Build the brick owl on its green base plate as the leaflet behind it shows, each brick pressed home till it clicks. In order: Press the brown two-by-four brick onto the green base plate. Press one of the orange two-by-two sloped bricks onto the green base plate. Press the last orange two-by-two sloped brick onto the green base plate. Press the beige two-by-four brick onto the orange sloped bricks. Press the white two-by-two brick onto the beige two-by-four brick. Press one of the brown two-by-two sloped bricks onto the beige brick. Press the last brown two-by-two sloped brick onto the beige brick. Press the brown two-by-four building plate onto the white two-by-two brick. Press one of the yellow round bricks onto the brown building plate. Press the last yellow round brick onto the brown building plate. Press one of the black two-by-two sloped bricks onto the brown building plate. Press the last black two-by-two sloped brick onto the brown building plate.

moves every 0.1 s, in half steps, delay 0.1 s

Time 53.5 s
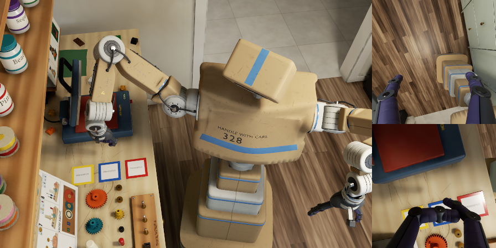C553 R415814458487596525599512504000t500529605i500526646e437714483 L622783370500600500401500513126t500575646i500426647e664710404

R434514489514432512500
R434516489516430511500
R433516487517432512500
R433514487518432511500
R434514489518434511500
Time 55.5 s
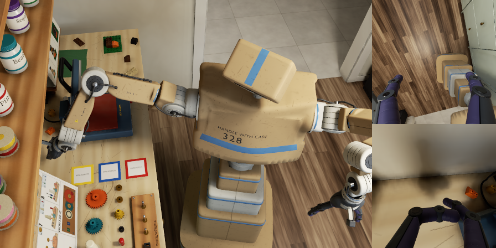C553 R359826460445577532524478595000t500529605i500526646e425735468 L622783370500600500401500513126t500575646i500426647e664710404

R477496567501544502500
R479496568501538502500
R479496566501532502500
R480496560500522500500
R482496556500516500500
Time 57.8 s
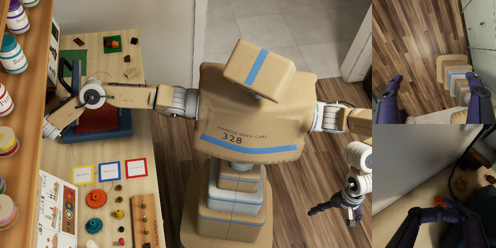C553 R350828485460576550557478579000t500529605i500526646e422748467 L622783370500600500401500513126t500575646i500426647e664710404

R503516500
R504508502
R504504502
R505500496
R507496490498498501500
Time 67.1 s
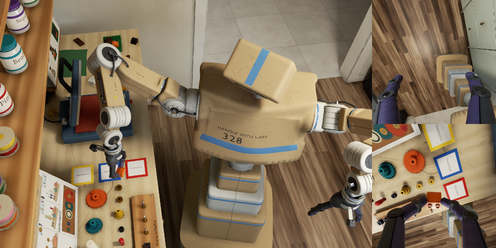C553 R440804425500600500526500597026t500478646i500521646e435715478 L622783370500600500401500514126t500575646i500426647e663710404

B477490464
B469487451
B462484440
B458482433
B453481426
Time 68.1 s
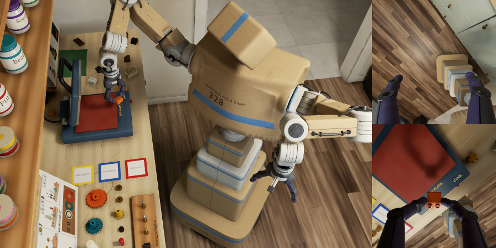C553 R430804525500600500564500577026t500478646i500521646e450715579 L571783398500600500416500555126t500575646i500426647e621710411

B467485447
B475489460
B483493473
B492496487
hold
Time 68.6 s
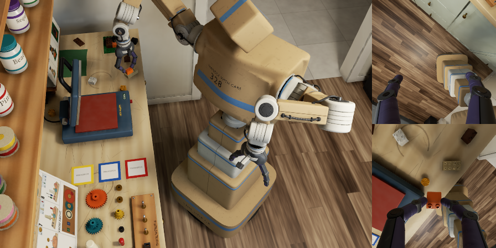C553 R437804560500600499575500566026t500478646i500521646e462715605 L556783413500600500426500567126t500575646i500426647e610710416

hold
hold
hold
hold
hold
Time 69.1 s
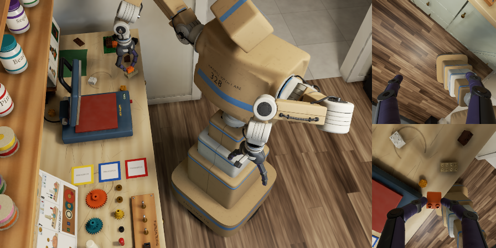C553 R437804560500600500575500566026t500478646i500521646e462715606 L556783413500600500426500567126t500575646i500426647e610710416

hold
R498500517500512500500
R492504536500526500500
R484510562500542500500
R476514582500556500500
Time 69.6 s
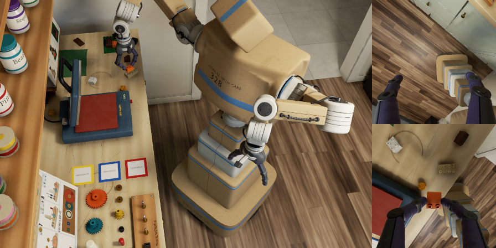C553 R435806567500600499586500551026t500478646i500521646e464717610 L556783413500600500426500567126t500575646i500426647e610710416

R472518596501564502500
R469518603503572500500
R470518604503574500500
R470518607503576500500
R470518607501576502500
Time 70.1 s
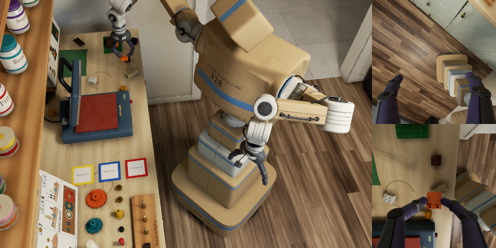C553 R427811590501600499600499497026t500478646i500521646e470722619 L556783413500600500426500567126t500575646i500426647e610710416

R468518608503578500500
R467518607503576500500
R469518605504574502500 L503498500
R470518607504576502500
R469518605503578500500t500511497i500486496
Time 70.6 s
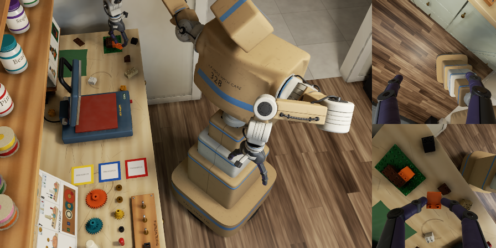C553 R419817618501600499576499435026t500478646i500521646e469727621 L556783413500600500426500567126t500575646i500426647e610710416

R469520603503578500500
R472520593503574500500
R480522570504562502500
R488520544504544502500
R496512521501524502500
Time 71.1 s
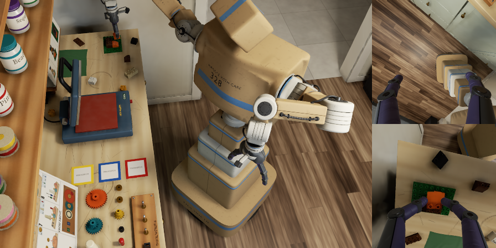C553 R412823640501600499523499403026t500479646i500522647e460738619 L556783413500600500426500567126t500575646i500426647e610710416

R500502507501508502500
hold
hold
hold
hold
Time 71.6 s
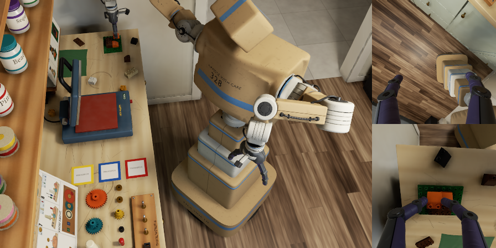C553 R411824642500600500516500401026t500479646i500522647e459739619 L556783413500600500426500567126t500575646i500426647e610710416

hold
R503496500
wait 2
R504514502
R504530502
R504528499
R502514496
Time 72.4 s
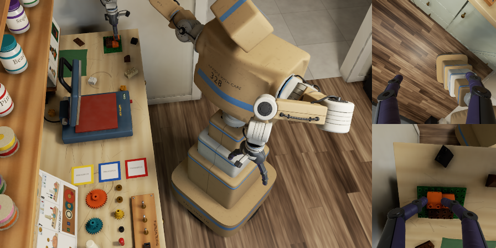C553 R411829642500600500516500401026t500479646i500522647e459742619 L556783413500600500426500567126t500575646i500426647e610710416

R502504496
R503500498
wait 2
Rt500507498i500488497
Rt500503499i500496499
Rt500499500i500501500
Rt500497500i500503500
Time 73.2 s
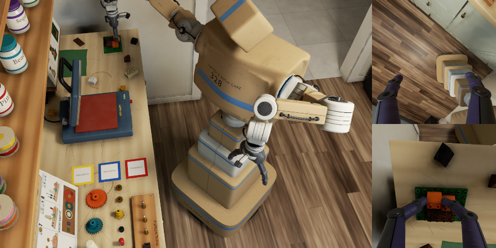C553 R411830642500600500516500401028t500478646i500523647e459742620 L556783413500600500426500567126t500575646i500426647e610710416

Ri500503500
hold
R503496500
R506492501
R508486501t500499500
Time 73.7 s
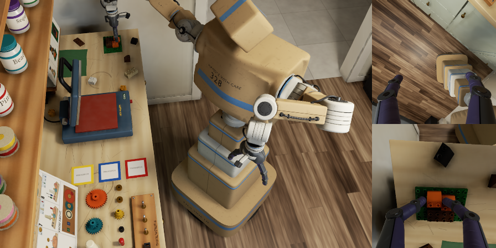C553 R411830642500600500516500401033t500476646i500525647e459742620 L556783413500600500426500567126t500575646i500426647e610710416

R511484502
R512486499
hold
R506494501
hold
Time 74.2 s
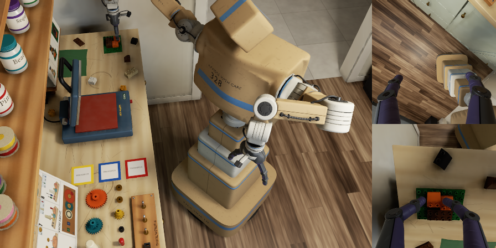C553 R413827642500600500516500401034t500475646i500526647e461740621 L556783413500600500426500567126t500575646i500426647e610710416

hold
Rt500505500i500494500
hold
Rt500505500
Rt500505500i500494500
Rt500505500i500494500
Rt500505500i500494500
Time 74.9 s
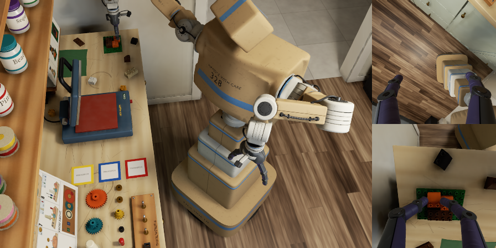C553 R413827642500600500516500401020t500482646i500518647e461740621 L556783413500600500426500567126t500575646i500426647e610710416

Rt500505500i500494500
Rt500505500i500494500
Rt500503500i500498500
Rt500507498i500490496
Rt500501500i500498499
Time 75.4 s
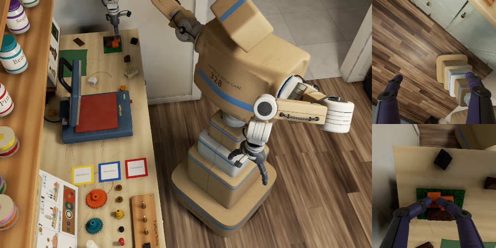C553 R413827642500600500516500401006t500488646i500511647e461740621 L556783413500600500426500567126t500575646i500426647e610710416

Rt500505498i500490496
R502498499t500499501i500502501
R499498498
R494496499i500504502
R490496497i500502501
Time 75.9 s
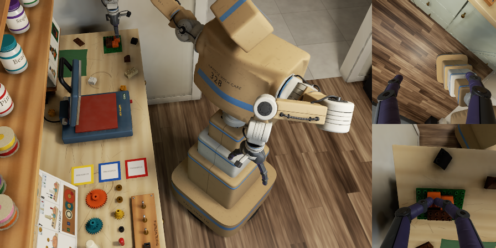C553 R412827642500600500516500401002t500490646i500508646e460740620 L556783413500600500426500567126t500575646i500426647e610710416

R489496496
R491498494
R494498495
hold
R502498499
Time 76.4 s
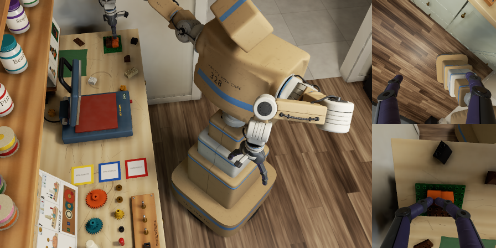C553 R409827641500600500516500401002t500490646i500509646e457742618 L556783413500600500426500567126t500575646i500426647e610710416

R504500502
R504506502
R503512500
R504516499
R504520499
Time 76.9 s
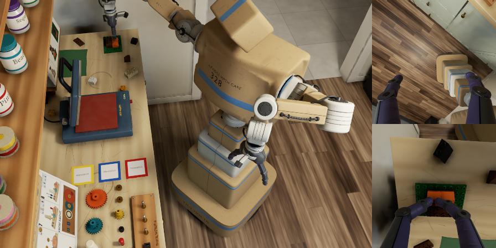C553 R409829641500600500516500401001t500490646i500508646e457743618 L556783413500600500426500567126t500575646i500426647e610710416

R504518499
Rt500498501i500501501
R503510498t500501500i500498500
R504498499t500504499i500493498
R504488499t500507497i500489495
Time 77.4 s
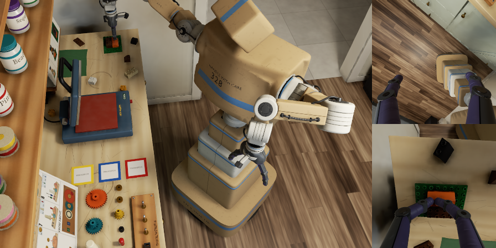C553 R409829641500600500516500401000t500492645i500507645e457742618 L556783413500600500426500567126t500575646i500426647e610710416

R506480501i500491496
R507480500t500497501i500503501
Ri500504502
hold
hold
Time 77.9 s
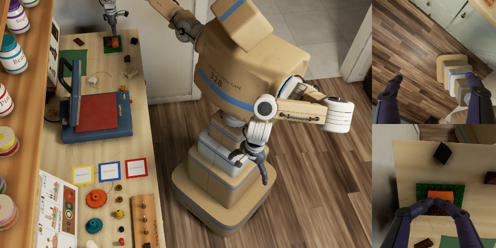C553 R410827641500600500516500401001t500491645i500508646e458741618 L556783413500600500426500567126t500575646i500426647e610710416

R507498500
R510498500
R506500501
R500502500
R496500498
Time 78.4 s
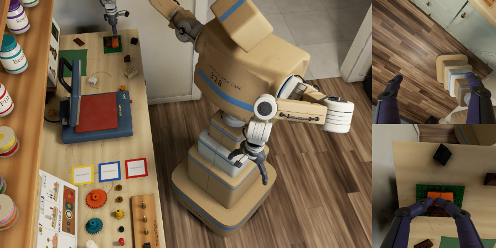C553 R410827641500600500516500401003t500490646i500509647e458741619 L556783413500600500426500567126t500575646i500426647e610710416

R496498498
R499498498
R500498497
R503500500
R504502502
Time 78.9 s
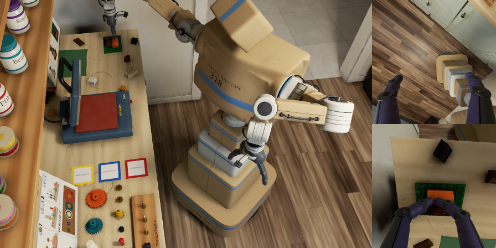C553 R409828641500600500516500401003t500490646i500509647e457742618 L556783413500600500426500567126t500575646i500426647e610710416

R506508501
R504514499
R504514499
R503518500t500500501
hold
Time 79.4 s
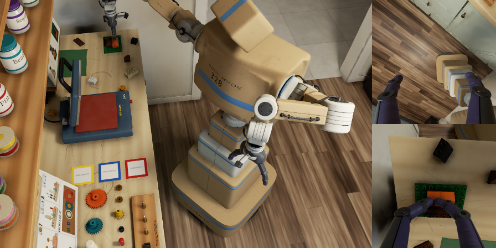C553 R409829641499600500516500401002t500490645i500509646e457743618 L556783412500600500426500567126t500575646i500426647e610710416

R503516500
R504506499
R504494499
R504486499t500499501
R507480500t500498501
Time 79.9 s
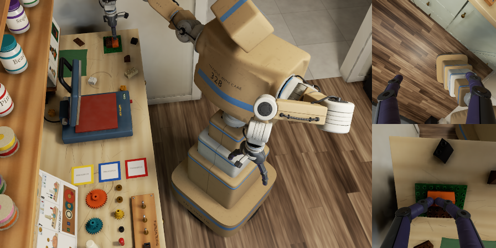C553 R409829641500600500516500401002t500491646i500509647e457742618 L556783413500600500426500567126t500575646i500426647e610710416

Rt500499500
R506490498
Rt500501500
Rt500501500
R503494500t500495500i500506500
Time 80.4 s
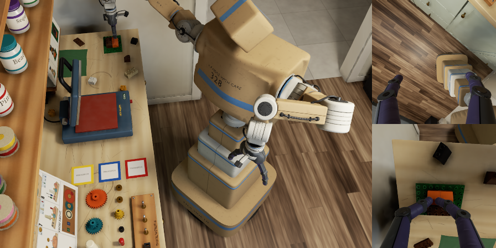C553 R410827641500600500516500401003t500490646i500510647e458741618 L556783413500600500426500567126t500575646i500426647e610710416

R503480500t500482500i500517500
R506466495500498500500t500478500i500521500
R517464470500492500500i500517500
R529468441500484500500
R538482420500478500500e546462521
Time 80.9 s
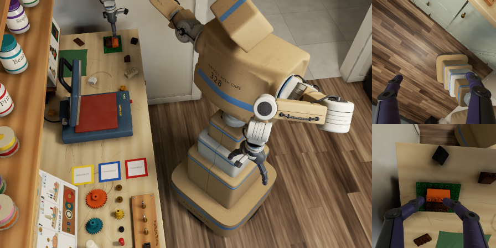C553 R411821637500600500520500402044t500469647i500529647e463735620 L556783413500600500426500567126t500575646i500426647e610710416

R542498409500474500500
R544506405497472500500
R543508403497472500500
R543508403499472498500
R542506406499474498500
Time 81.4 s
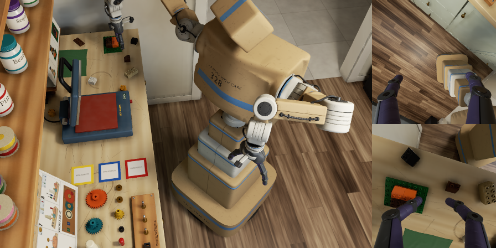C553 R421821613500600501543501410048t500467647i500532647e470730624 L556783413500600500426500567126t500575646i500426647e610710416

R542506406497474500500
R543508403497472500500
R539510409499472498500
R538510417499474498500e467508479
R529514439497480500500e473504480
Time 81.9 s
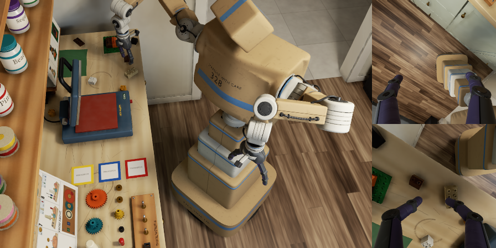C553 R432824587500600501565501424048t500467647i500532647e466732622 L556783413500600500426500567126t500575646i500426647e610710416

R520516463497484500500
R510510483
hold
R503498500499500498500
R503496500
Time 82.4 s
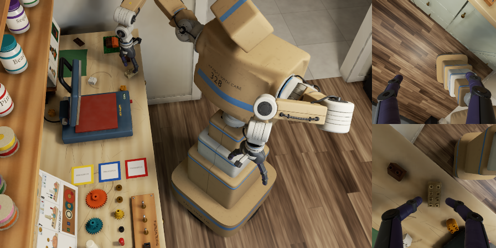C553 R434827582500600500571500429048t500467647i500532647e463734620 L556782413500600500426500567126t500575646i500426647e610710416

hold
R503500500t500506500i500495500
R504512502
R504524502t500506500i500495500
R504528502t500506500i500495500
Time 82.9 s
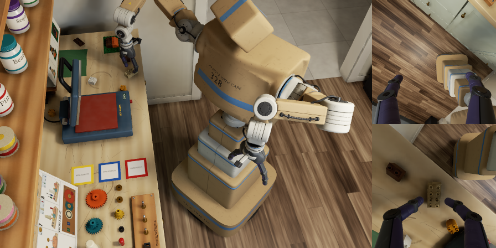C553 R435829582501600500571500429039t500472647i500528647e462735620 L556783413500600500426500567126t500575646i500426647e610710416

R503522500t500506500i500495500
Rt500506500i500495500
R503500500t500506500i500495500
Rt500506498i500491498
Rt500518492i500474489
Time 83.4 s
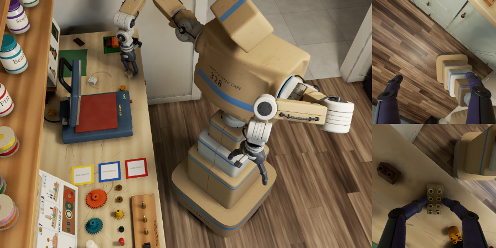C553 R435833582500600500571500429028t500479647i500524647e461736620 L556783413500600500426500567126t500575646i500426647e610710416

Rt500528486i500460478
R503496500t500530484i500456474
R503482500
R501466504500496500500
R489456526501484502500
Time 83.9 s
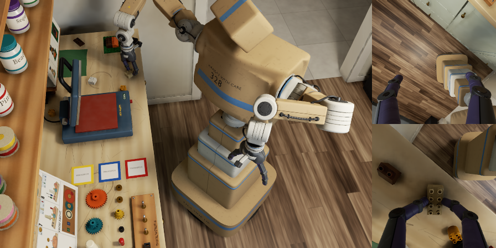C553 R435831582500600500571500429025t500481645i500522646e463735620 L556783413500600500426500567126t500575646i500426647e610710416

R477456550500474500500
R464468569500466500500
R458482584500460500500
R454490589500460500500
R454492589501460502500
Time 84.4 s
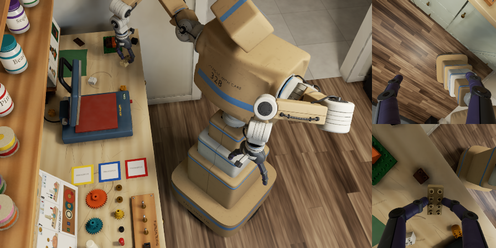C553 R426824598501600500587499452025t500481645i500522646e468728621 L556783413500600500426500567126t500575646i500426647e610710416

R456492588501458502500
R456492588501458502500
R454492589501458502500
R456492588501458502500
R457494587501458502500
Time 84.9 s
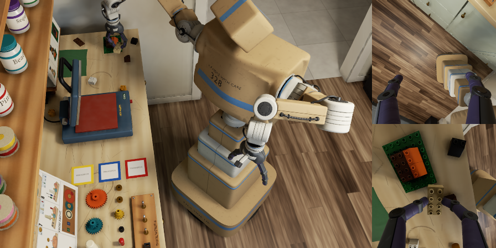C553 R414823621501600499599499487025t500481645i500522646e463728617 L556783413500600500426500567126t500575646i500426647e610710416

R460498580501460502500
R472504556502468503500
R482510536502476503500
R495508516501486502500
hold
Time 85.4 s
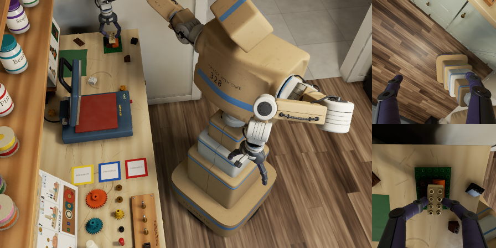C553 R405824636500600500599500516025t500481645i500522646e455734613 L556783413500600500426500567126t500575646i500426647e610710416

hold
hold
R499502498
R496508498502500499500
R500508500
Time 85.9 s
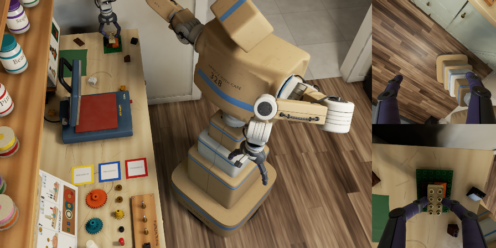C553 R405825636500600500599500517025t500481645i500522646e454735612 L556783413500600500426500567126t500575646i500426647e610710416

R502504503
R503500500
R500498497
R502498496
R505498496
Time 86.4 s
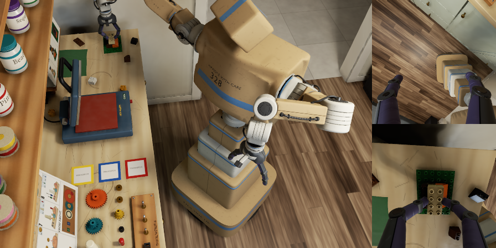C553 R404826636501600501599499517024t500481645i500522646e454736612 L556783413500600500426500567126t500575646i500426647e610710416

hold
R508498501
R505498504
hold
hold
